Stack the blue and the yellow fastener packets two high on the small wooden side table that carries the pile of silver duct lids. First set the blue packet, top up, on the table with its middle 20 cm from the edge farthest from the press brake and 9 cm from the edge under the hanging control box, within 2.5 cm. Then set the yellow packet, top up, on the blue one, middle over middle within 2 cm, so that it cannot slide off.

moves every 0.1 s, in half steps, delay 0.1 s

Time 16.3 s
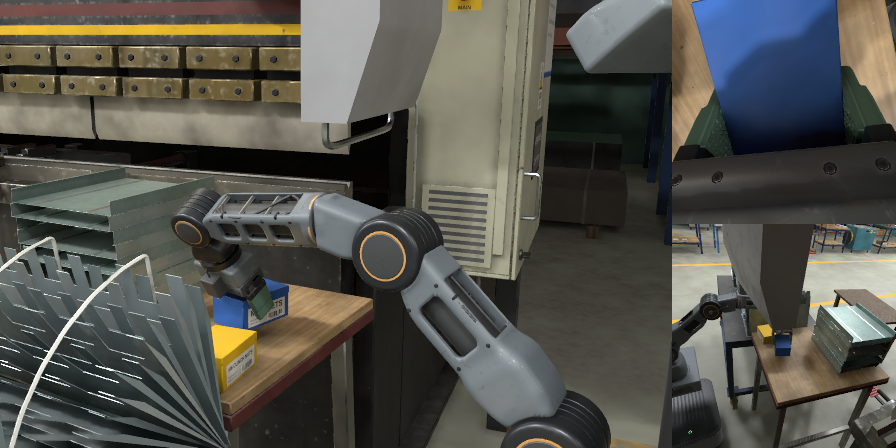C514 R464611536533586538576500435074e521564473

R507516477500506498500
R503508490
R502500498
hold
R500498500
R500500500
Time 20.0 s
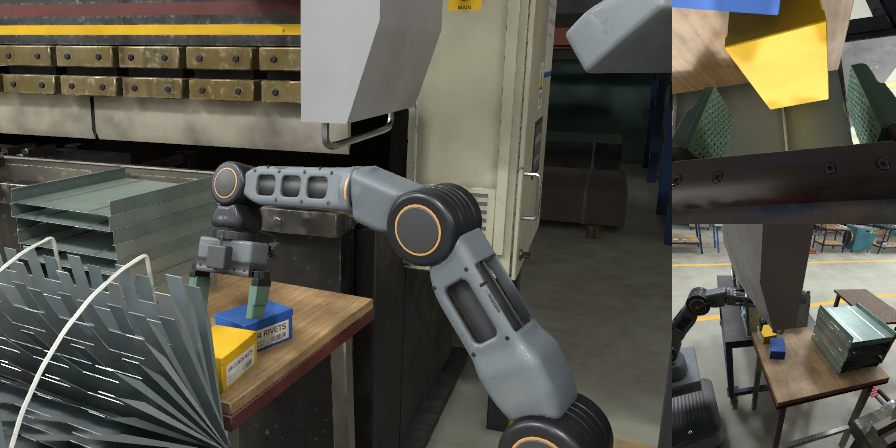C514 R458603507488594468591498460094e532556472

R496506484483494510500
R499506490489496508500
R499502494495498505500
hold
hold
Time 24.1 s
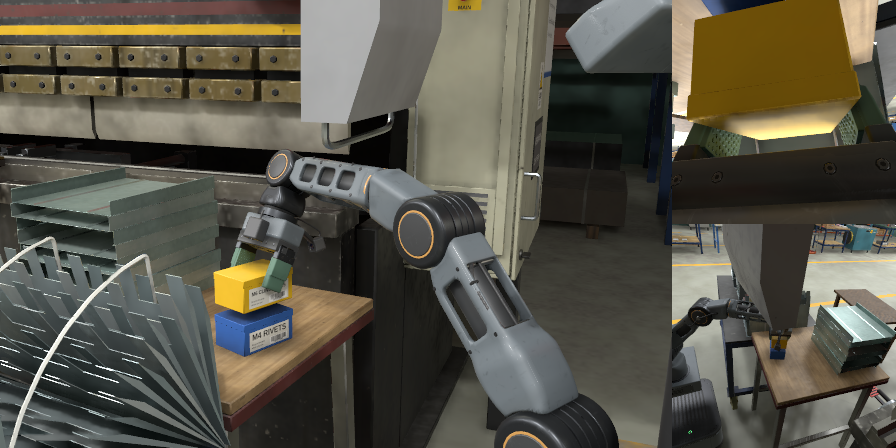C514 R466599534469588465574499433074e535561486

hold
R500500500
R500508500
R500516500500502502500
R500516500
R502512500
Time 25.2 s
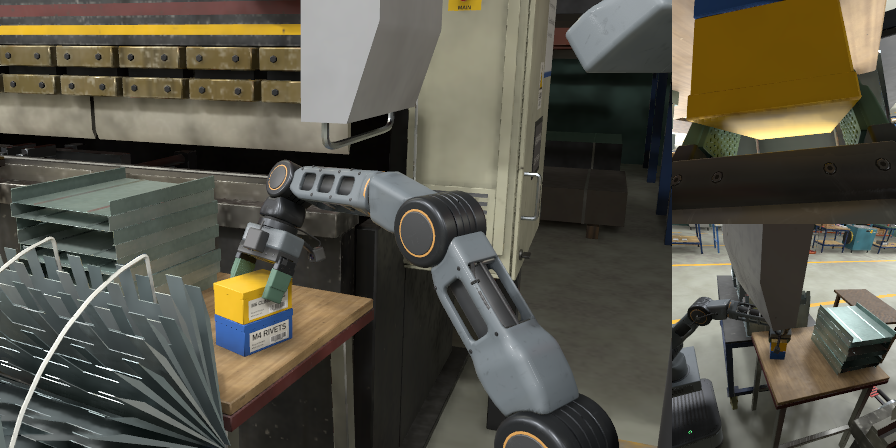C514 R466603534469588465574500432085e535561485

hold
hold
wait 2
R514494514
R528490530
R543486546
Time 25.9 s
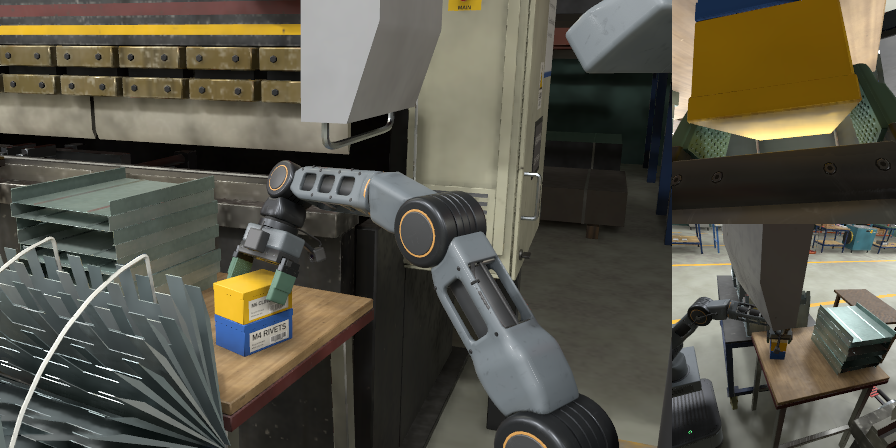C514 R468603536469588465574500432094e536561487

R548484554
R553484559
R552484555
R545486548
R533488536
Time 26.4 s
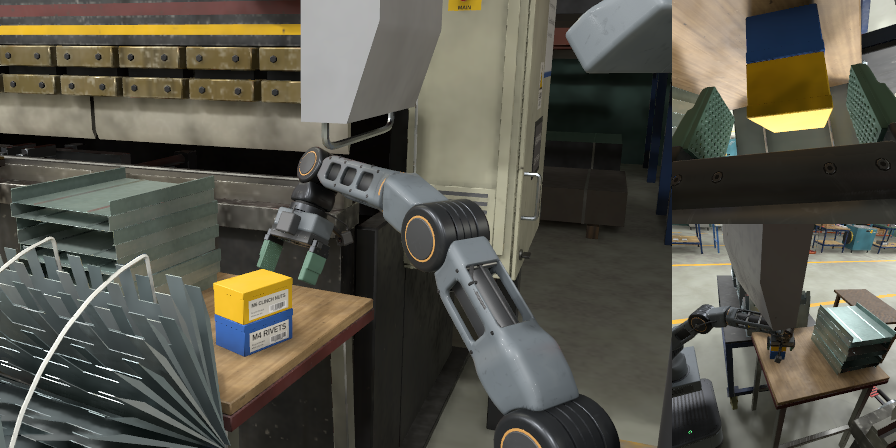C514 R482598551468588465574499432094e539567496

R519494520
hold
hold
hold
hold
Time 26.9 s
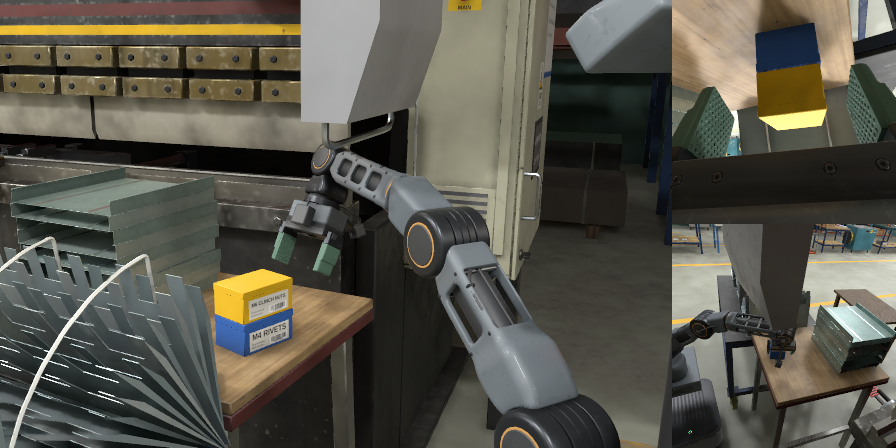C514 R485597554468588465574499432094e540569498

hold
hold
hold
hold
hold
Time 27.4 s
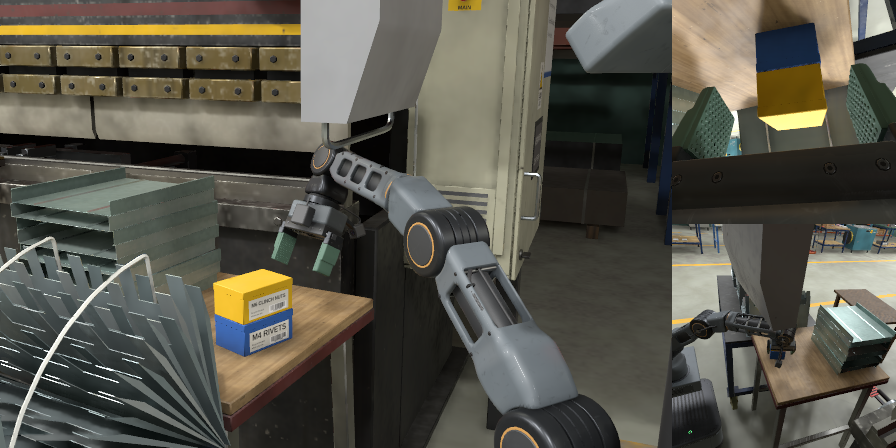C514 R485597554468588465574499432094e540569498

done
